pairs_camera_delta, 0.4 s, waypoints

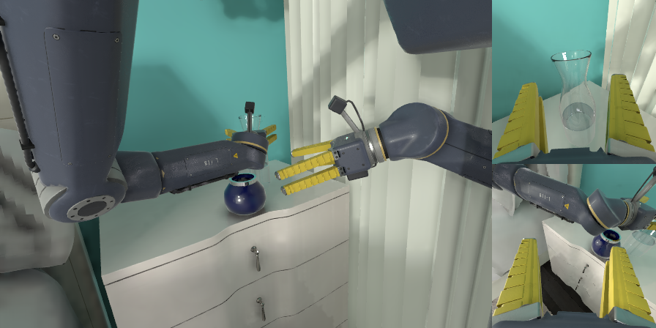R 84 13 551, -85 27 44, 36 -31 88, 110. L 16 -96 855, 5 -28 96, 99 -9 -7, 110. Camera 359, -10 -95 -29

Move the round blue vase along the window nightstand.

R: position x=+0 y=+0 z=+0 rotation rx=+0.0 ry=+0.1 rz=+0.0 grip=-1 | L: position x=-12 y=+32 z=-65 rotation rx=-24.7 ry=+1.0 rz=+0.3
